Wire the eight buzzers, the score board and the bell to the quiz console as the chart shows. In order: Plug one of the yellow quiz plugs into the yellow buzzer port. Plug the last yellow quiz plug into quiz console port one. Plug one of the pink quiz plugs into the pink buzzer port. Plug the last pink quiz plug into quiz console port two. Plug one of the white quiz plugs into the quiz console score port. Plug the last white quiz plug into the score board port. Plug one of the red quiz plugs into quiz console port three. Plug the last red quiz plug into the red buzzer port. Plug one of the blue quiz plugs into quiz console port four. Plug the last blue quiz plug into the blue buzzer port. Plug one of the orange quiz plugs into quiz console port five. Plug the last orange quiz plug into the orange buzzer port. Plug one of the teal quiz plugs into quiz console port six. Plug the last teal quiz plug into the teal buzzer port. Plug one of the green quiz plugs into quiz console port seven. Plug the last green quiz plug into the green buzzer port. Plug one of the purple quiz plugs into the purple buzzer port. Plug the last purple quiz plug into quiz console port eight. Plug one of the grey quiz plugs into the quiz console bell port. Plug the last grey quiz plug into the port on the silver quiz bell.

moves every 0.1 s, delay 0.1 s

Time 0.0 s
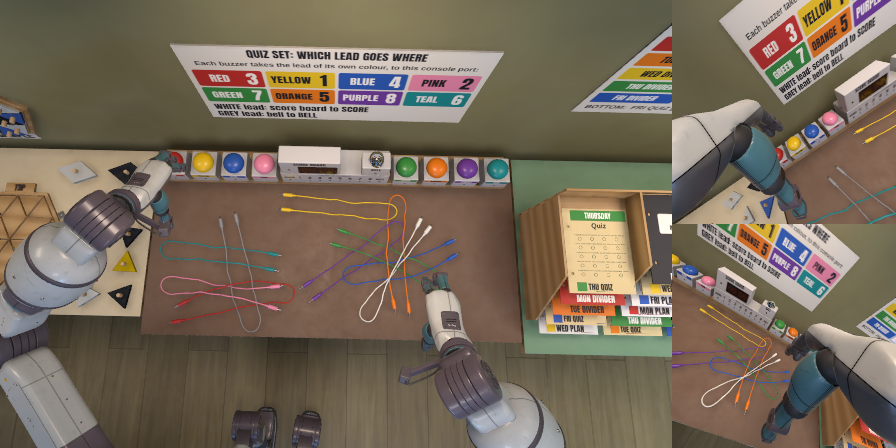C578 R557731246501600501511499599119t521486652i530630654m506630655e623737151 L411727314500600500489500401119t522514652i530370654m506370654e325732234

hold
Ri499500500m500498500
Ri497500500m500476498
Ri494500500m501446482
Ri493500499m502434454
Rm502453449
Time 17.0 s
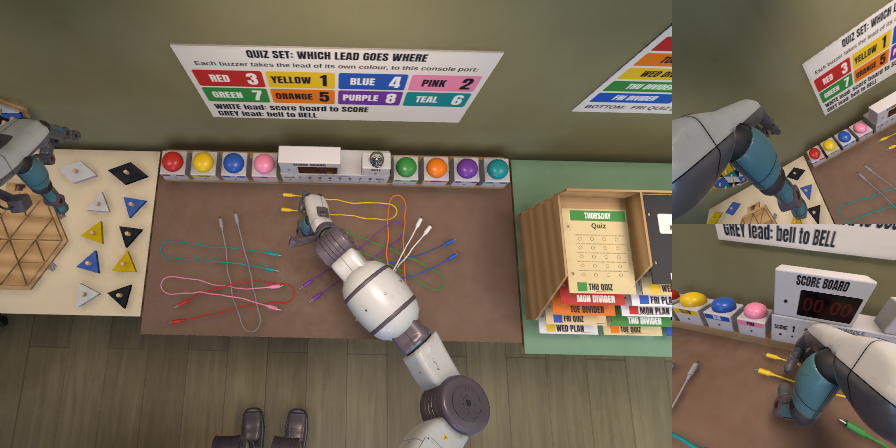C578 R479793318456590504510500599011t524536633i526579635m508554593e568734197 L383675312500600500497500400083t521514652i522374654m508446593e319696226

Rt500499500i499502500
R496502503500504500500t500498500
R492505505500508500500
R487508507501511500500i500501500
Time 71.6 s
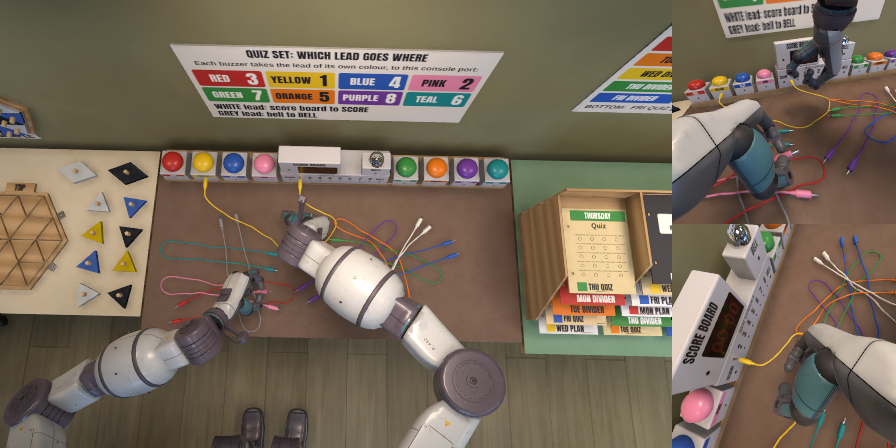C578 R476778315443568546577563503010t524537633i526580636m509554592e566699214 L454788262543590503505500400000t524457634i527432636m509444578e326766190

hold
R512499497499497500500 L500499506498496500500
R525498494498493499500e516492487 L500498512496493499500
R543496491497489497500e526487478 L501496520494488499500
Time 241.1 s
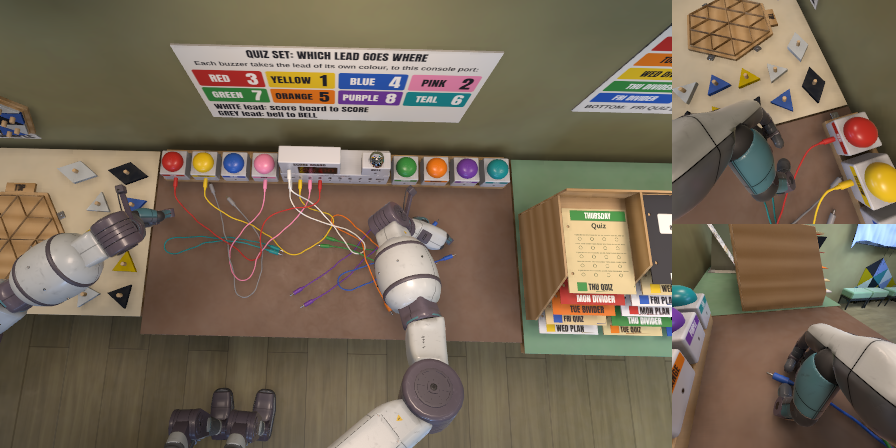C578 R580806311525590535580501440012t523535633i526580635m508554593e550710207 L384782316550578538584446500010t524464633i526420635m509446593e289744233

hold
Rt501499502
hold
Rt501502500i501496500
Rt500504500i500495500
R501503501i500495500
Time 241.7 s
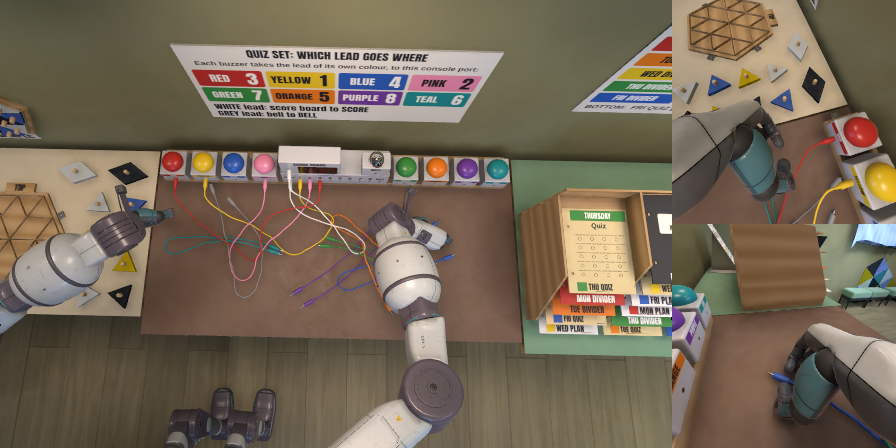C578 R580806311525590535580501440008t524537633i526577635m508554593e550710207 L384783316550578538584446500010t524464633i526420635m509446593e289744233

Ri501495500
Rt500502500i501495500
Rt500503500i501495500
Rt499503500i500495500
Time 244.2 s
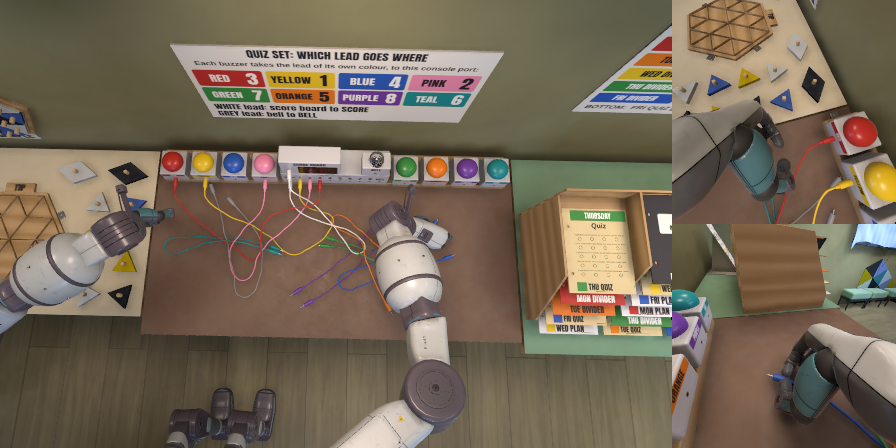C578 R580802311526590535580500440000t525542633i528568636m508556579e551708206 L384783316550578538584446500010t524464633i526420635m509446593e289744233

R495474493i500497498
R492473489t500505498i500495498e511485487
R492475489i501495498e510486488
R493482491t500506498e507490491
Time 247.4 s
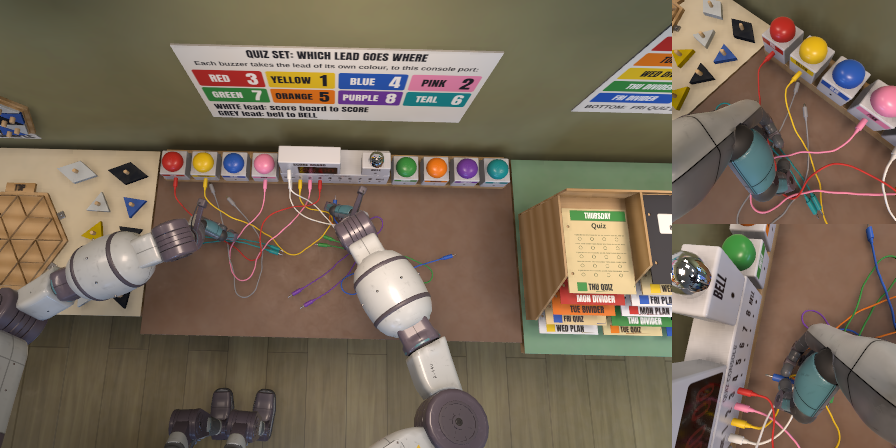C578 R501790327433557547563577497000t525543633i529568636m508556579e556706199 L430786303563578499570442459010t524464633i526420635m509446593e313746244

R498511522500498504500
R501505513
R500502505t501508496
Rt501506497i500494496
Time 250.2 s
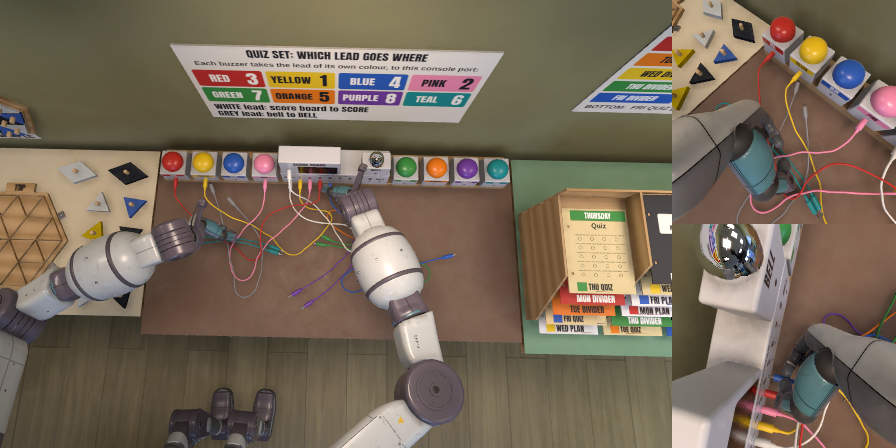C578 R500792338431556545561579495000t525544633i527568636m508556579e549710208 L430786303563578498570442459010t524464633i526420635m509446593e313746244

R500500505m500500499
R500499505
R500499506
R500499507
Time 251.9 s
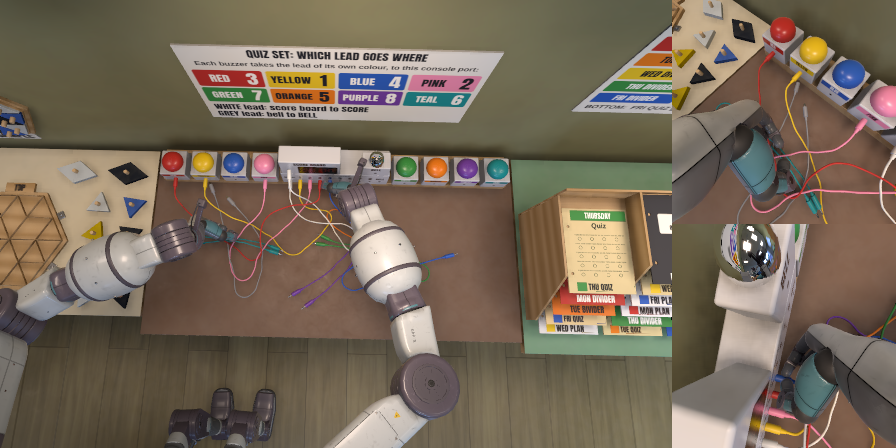C578 R500792341431557545561579494000t522544633i527568637m508556578e548710211 L430786303563578499570442459010t524464633i526420635m509446593e313746244

R499500498
R499500498
Rt504519490i505480487
Ri505480486
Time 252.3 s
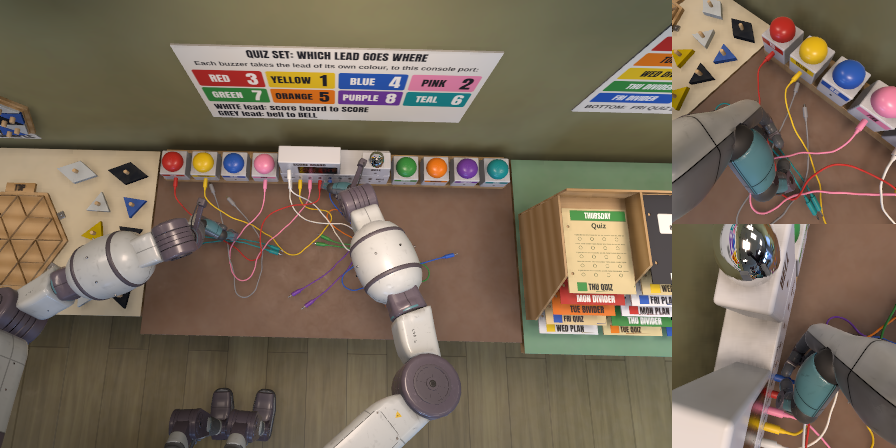C578 R500792341430557544561579495000t523544633i527568637m508556578e548710210 L430786303563578498570442459010t524464633i526420635m509446593e313746244

Rt504520489i505479485
hold
Rt502511495i503489493
R500500500t499500500i500499500
R500500501t500499500i499500500
Ri499501500
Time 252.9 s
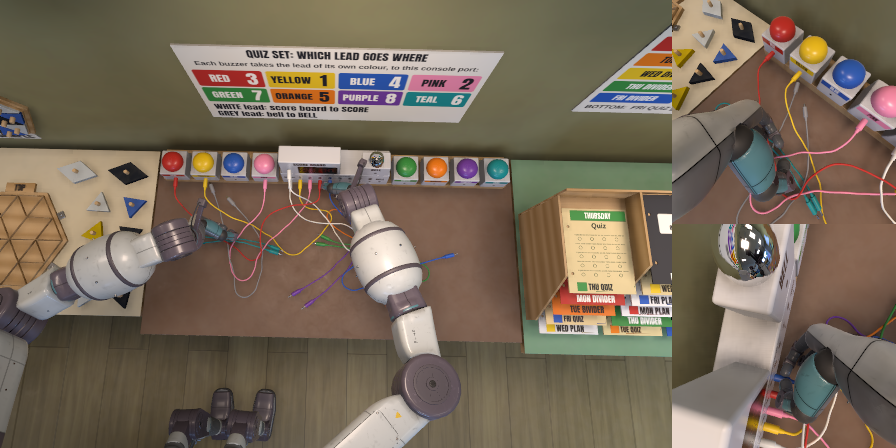C578 R500792340430557544561579494000t523543634i528568637m508556578e548710210 L430786303563578498570442459010t524464633i526420635m509446593e313746244

Rt500499500i499501500
Rt500498500i499502500
R502498497t500494500i499506500m500500501
R507494492t501491499i499512498m500499507
R508488486t501493500i499511498m500498509
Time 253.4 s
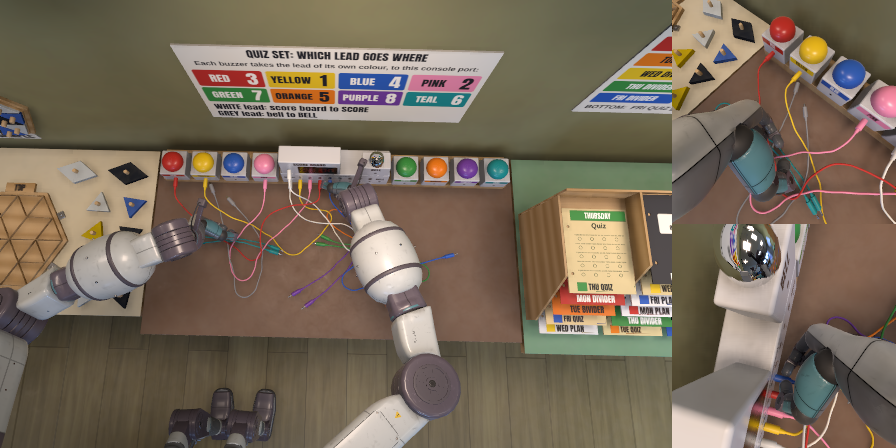C578 R500792340430557544561579495005t523539633i527573637m508555579e549710209 L430786303563577498570442459010t524464633i526420635m509446593e313746244

R504482479t501497500i500505499m500498509
R497477472500499498500t501501501m500500507
R493475465499498495500t500502500i500499500m500501505
R491478462499495491500t500502500e515481478
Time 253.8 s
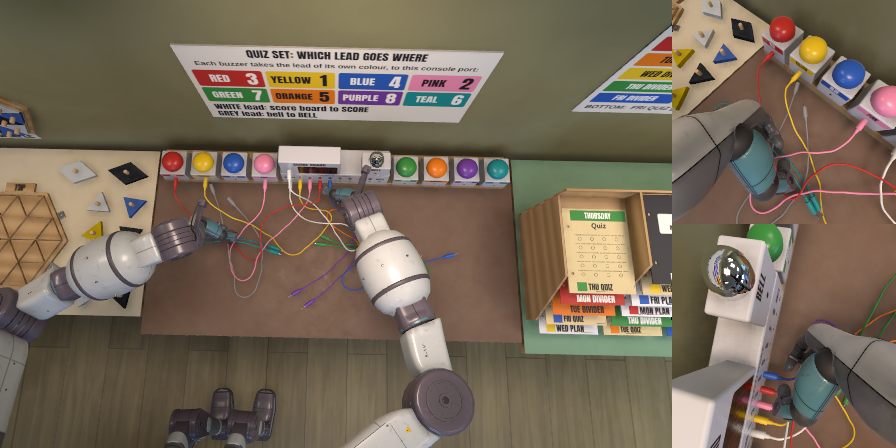C578 R502784331432558544563578495012t524535634i526581636m508554590e556705200 L430786303563577498570442459010t524464633i526420635m509446593e313746244

R493484462499493488500e513482481
R496490467499493487500m500500501
R498495475498495489500
R498496485499496493500 L500499501
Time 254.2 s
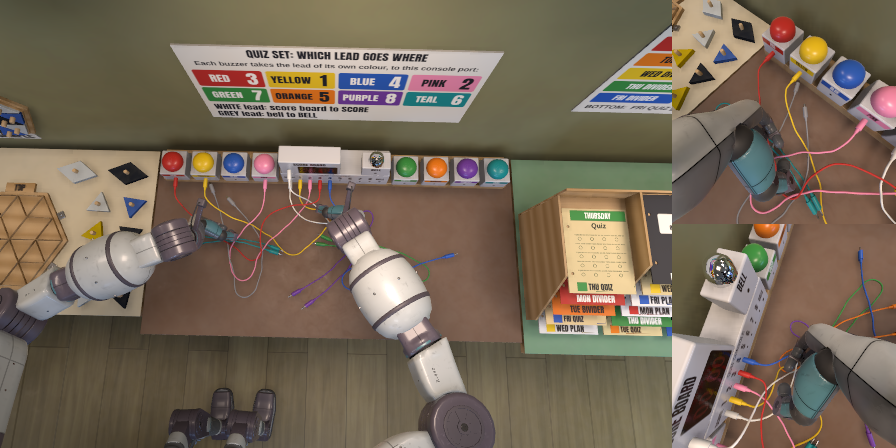C578 R499779315440570539576565500011t524536633i526580636m508554593e560699193 L430786303563577498570442459010t524464633i526420635m509446593e313746244

R499499494
hold
hold
hold
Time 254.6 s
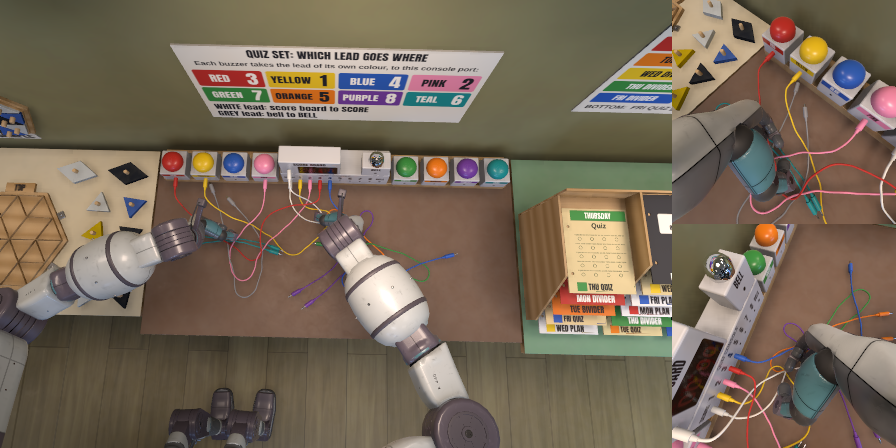C578 R499779313441572537577563501011t524536633i526580636m508554593e560699193 L430786303563578498570442459010t524464633i526420635m509446593e313746244

R508499496500503497500t500498500i500501500
R518498492500507495500
R529497487500511492500
R536496484500514490500
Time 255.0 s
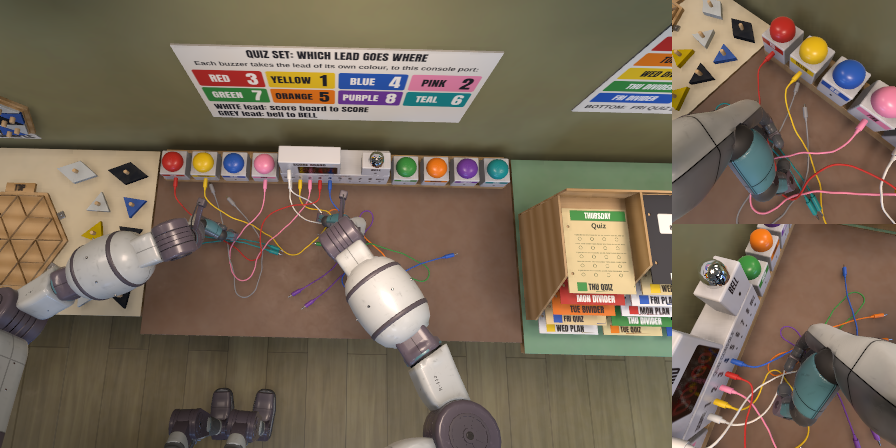C578 R506778311449575542581559494013t524535633i526581636m508554593e562698190 L430786303563577498570442459010t524464633i526420635m509446593e313746244

R540496483499515489500
R542496483499516489500e505493488
R542498483498516488500e503493493
R542499483497516488500
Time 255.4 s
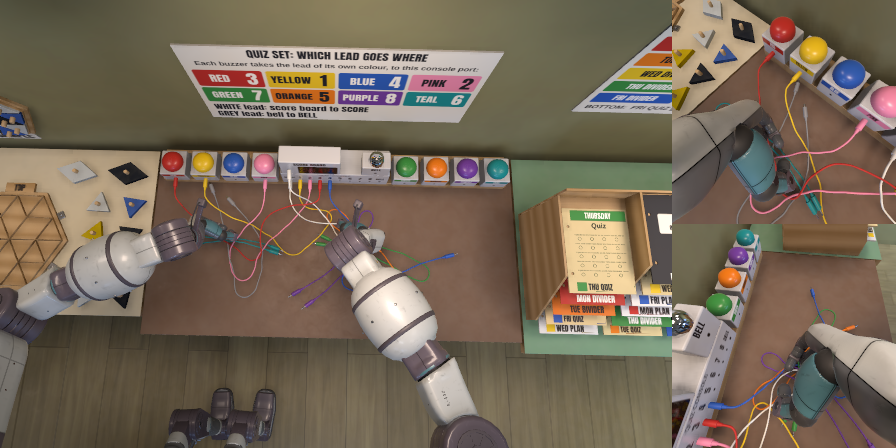C578 R524777304470581550586546476013t524535633i526581636m508554593e564695184 L430786303563577498570442459010t524464633i526420635m509446593e313746244

R541502483496516488500
R541503484496516488500
R541506485495516488500
R541508485495516489500
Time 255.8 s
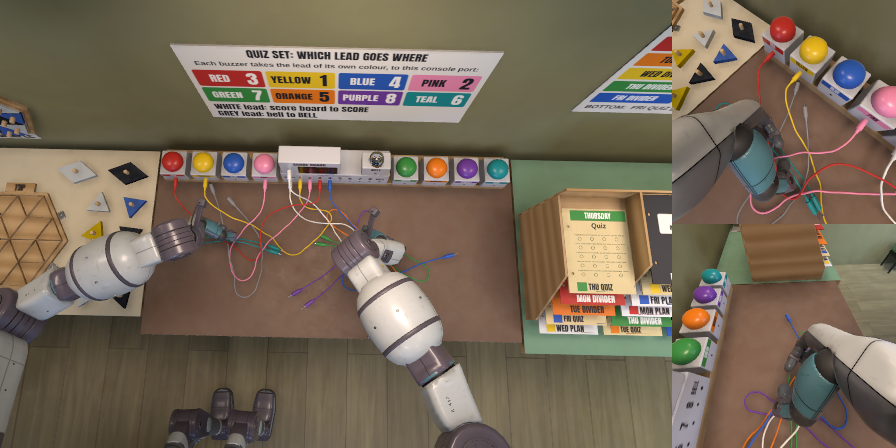C578 R542778298495587549584531455013t524535633i526581636m508554593e564696183 L430786303563577498570442459010t524464633i526420635m509446593e313746244

R541511485494516489500e497502508
R541512485494516489500
R540513486493516489500
R540516486492517490500
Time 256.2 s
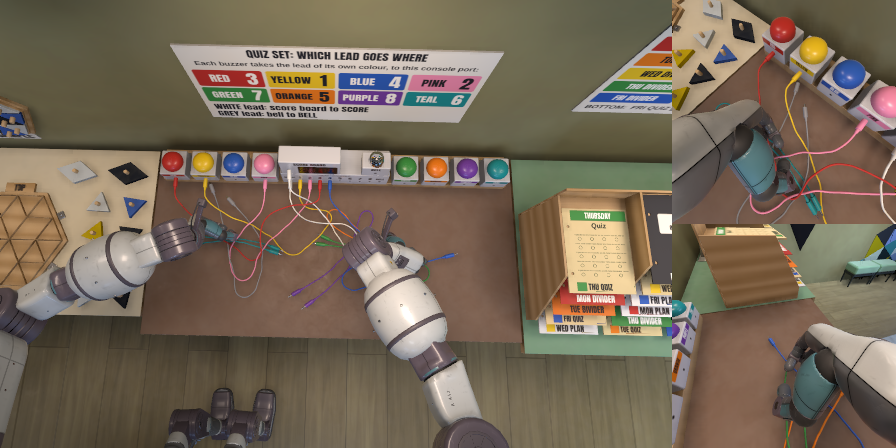C578 R557782292514589543576517438013t524535633i526581636m508554593e563697186 L430786303563578498570442459010t524464633i526420635m509446593e313746244

R540518487492516491500e492520513
R538520488493514492500e492525510
R531521489495510494500
R521517492497506496500
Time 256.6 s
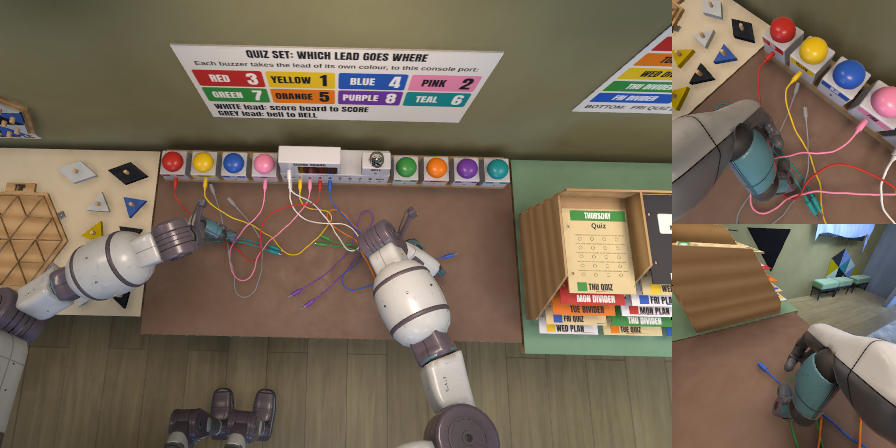C578 R575791286533590528562502422013t524535633i526581636m508554593e560705190 L430786303563578498570442459010t524464633i526420635m509446593e313746244

R510509496
hold
hold
hold
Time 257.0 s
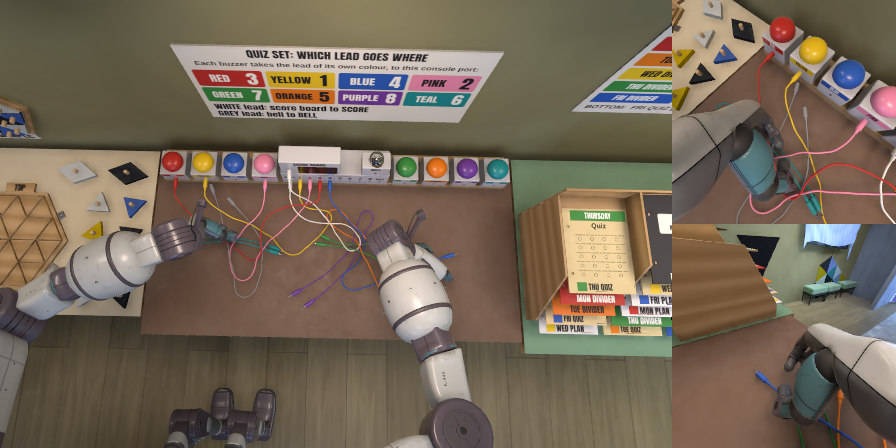C578 R578793285535590526560500420013t524535633i526581636m508554593e560706190 L430786303563578498570442459010t524464633i526420635m509446593e313746244

hold
R508505503500497500500t500497500i499503500
R516510505500494500500
R524514507500491500500t500498500
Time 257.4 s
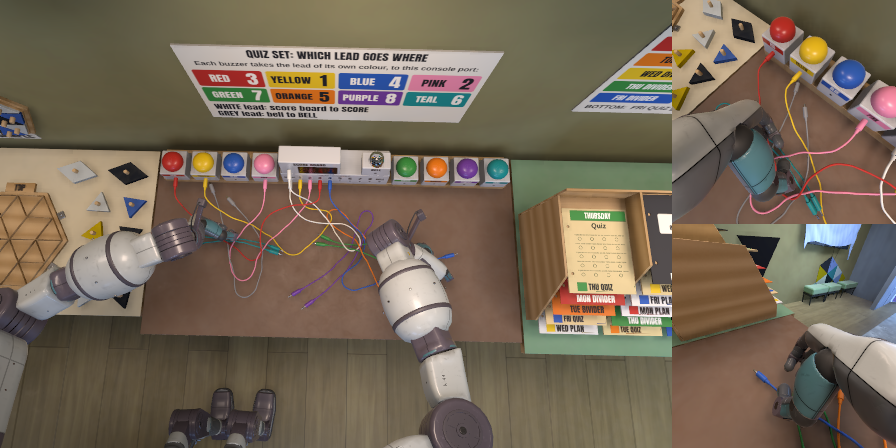C578 R580795286534590527563499423016t524533633i525584636m508554593e560706190 L430786303563577498570442459010t524464633i526420635m509446593e313746244

R526515508501490500500
R524516507501490500500
R520517506501492500500
R512516503500495500500
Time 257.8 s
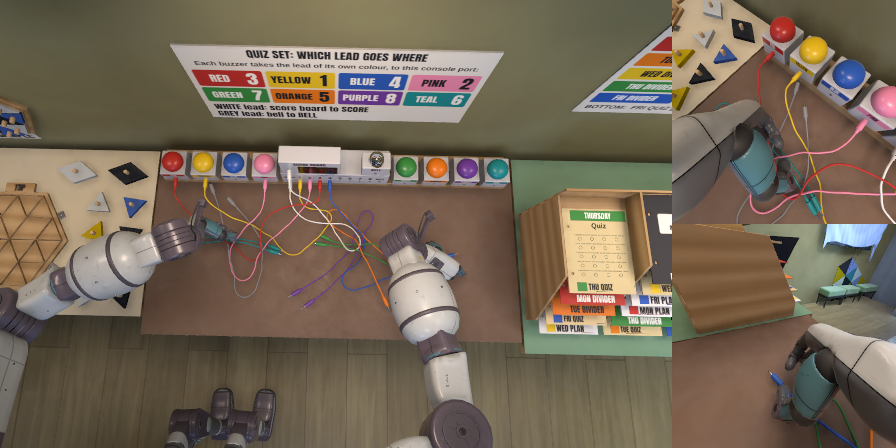C578 R589800289530590531572500430017t524532633i525584636m508554593e560708189 L430786303563578498570442459010t524464633i526420635m509446593e313746244

R506515501500497500500
R501513501
R500512500
hold
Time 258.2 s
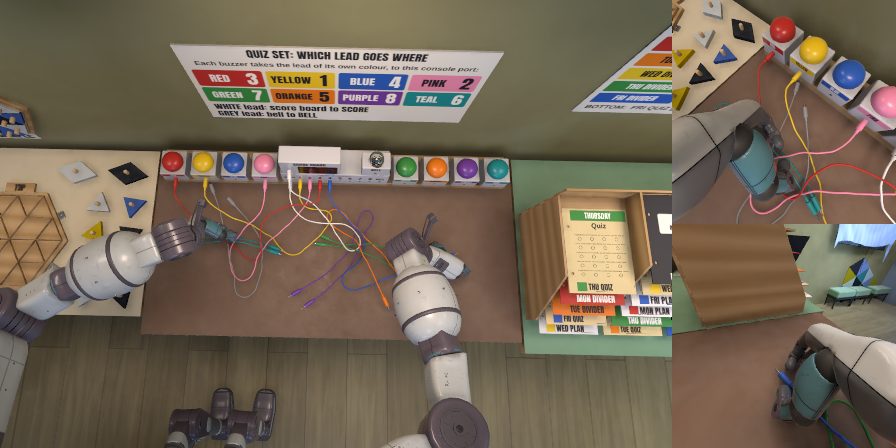C578 R591806290529590532574500433017t524532633i525584636m508554593e559710190 L430786303563578498570442459010t524464633i526420635m509446593e313746244

R500505499
hold
hold
R500504500t499503501i500497500
Rt499505500i500495500
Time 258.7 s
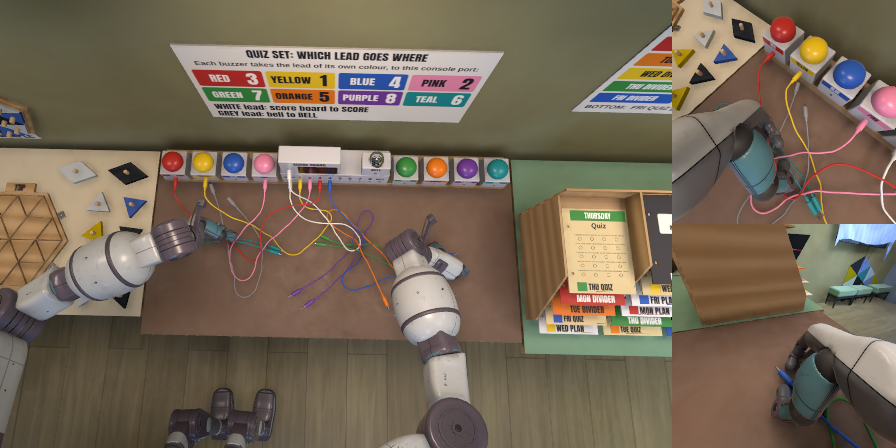C578 R591806290529590533574500433016t525533633i525584635m508554593e559710189 L430786303563577498570442459010t524464633i526420635m509446593e313746244

R500503500
Ri501495500
Ri501495500
Ri500495500
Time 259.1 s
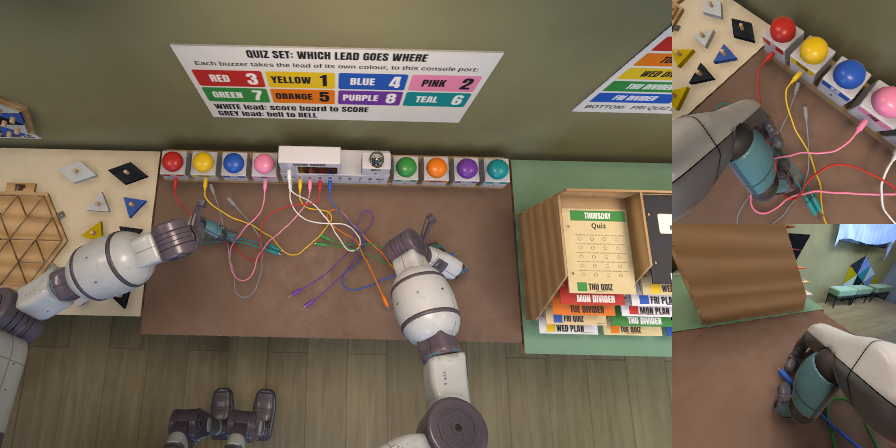C578 R591806290529590533574500433009t525537632i527577635m508554593e559710189 L430786303563577498570442459010t524464633i526420635m509446593e313746244

Rt499502501i500495500
Rt499503501i500495500
Rt499504501i500495500
Rt499504500i501495500
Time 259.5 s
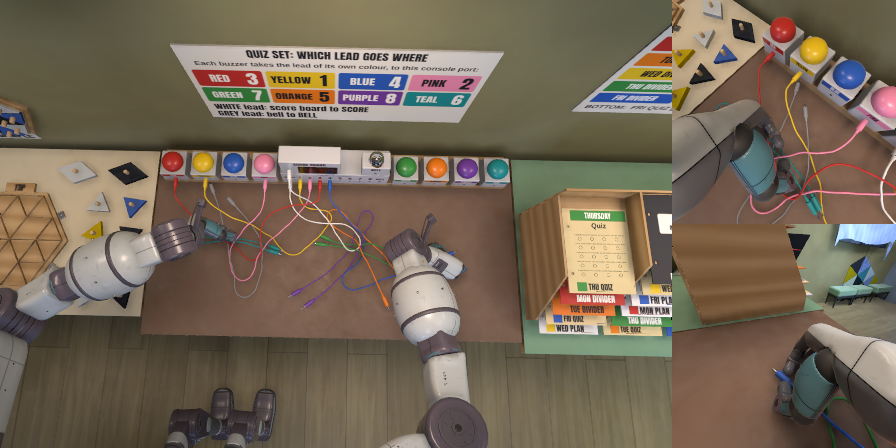C578 R591806290529590533574500433003t525539633i527571636m508554593e559710189 L430786303563577498570442459010t524464633i526420635m509446593e313746244

Rt499504500i501495500
Rt499501500i500499499
Rt500504498i501496497m500500497
Rt500507497i501494496m500499496
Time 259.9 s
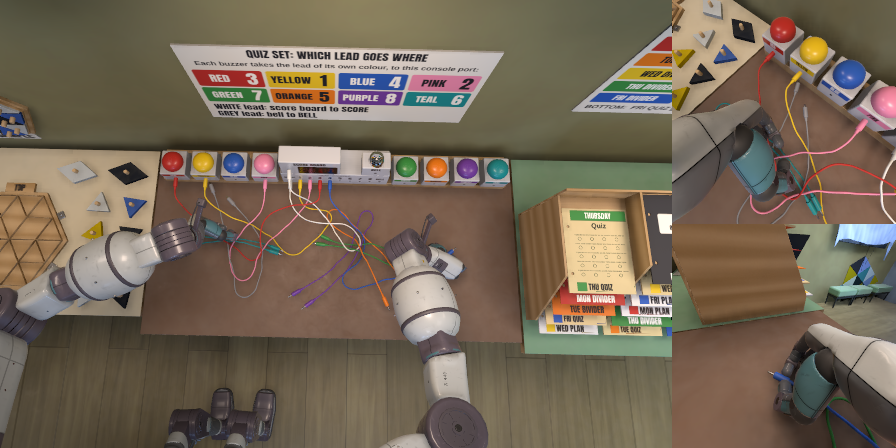C578 R591806290529590533574500433000t525541633i528569635m508554592e559710189 L430786303563577498570442459010t524464633i526420635m509446593e313746244

R501500500t500507497i501493496
R500496500t500508498i501493497m500500496
R500492500t500507498m500500496
R499488500t501504499i501496499m500500496
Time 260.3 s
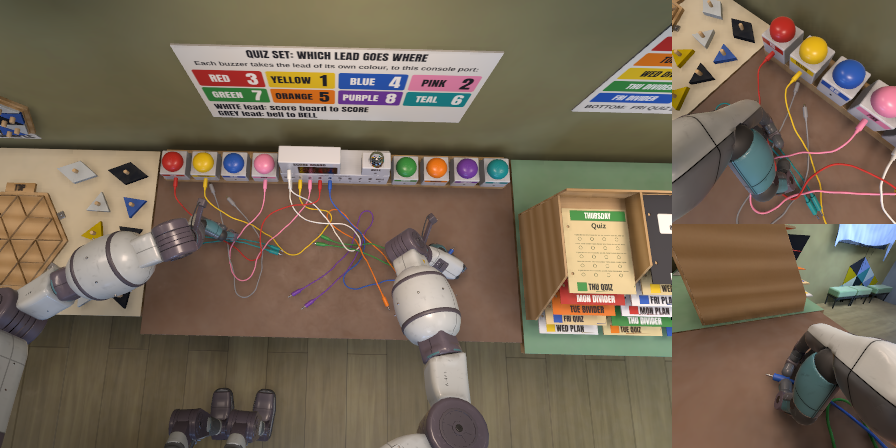C578 R591805290529590532574500433000t524542632i528568635m509554586e560709189 L430786303563578498570442459010t524464633i526420635m509446593e313746244

R499483499t501503499i501497498m500500496e504490496
R498478497m500500496e505488494
R495474493i500497498m500500496e507486489
R491472490m500501497
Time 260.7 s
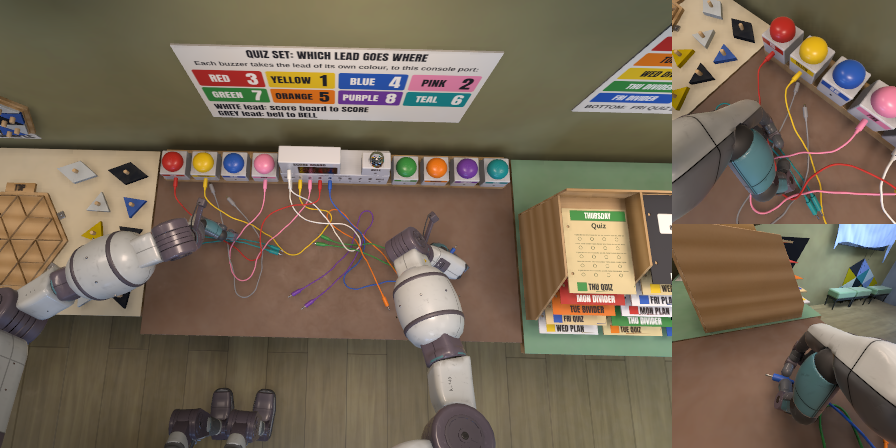C578 R589795288529590533574500433000t525542633i528568635m509554581e562705186 L430786303563577498570442459010t524464633i526420635m509446593e313746244

R491476489i500496498m500501498
R492482492t501505498i501495497m500502498
R496492496t501506498i501494497
Rt501505498i501495497
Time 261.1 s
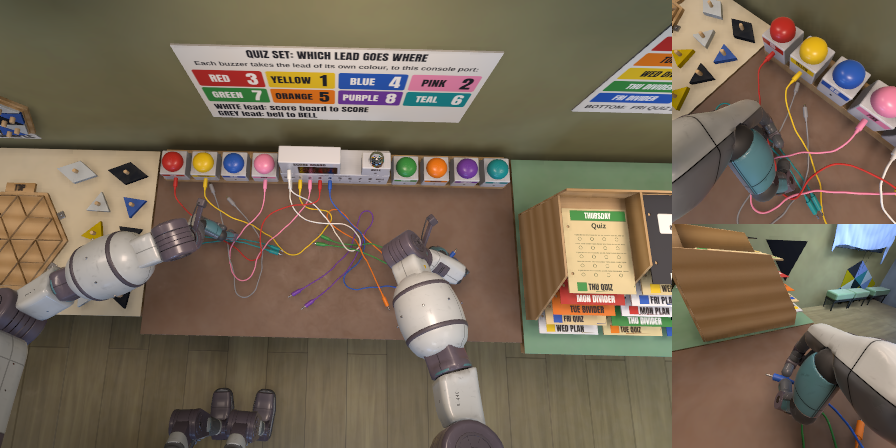C578 R587789285529590533574500433000t525542633i527568635m509556579e564702182 L430786303563577498570442459010t524464633i526420635m509446593e313746244

R500500501t501503499i501497499
hold
hold
Rt501505498i501494497m500500501
